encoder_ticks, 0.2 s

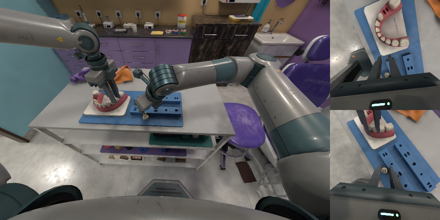R joints 89 13 -86 126 -115 80 65, 474 122 96, 30 39 -87, 77 -64 -2, 29. L joints 128 48 -126 120 -72 72 142, 511 266 127, 0 -1 -100, 98 -18 0, 25. Torso joints 651. Base. Camera 132 5 511, 63 3 -77, 5 -100 0
3057,2190,1074,3482,741,2959,2785,29,3500,2591,614,3419,1232,2870,3659,25,651,0,0,2048

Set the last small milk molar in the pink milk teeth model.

3054,2186,1061,3491,717,2967,2795,29,3500,2591,614,3419,1232,2870,3659,25,651,0,0,2048
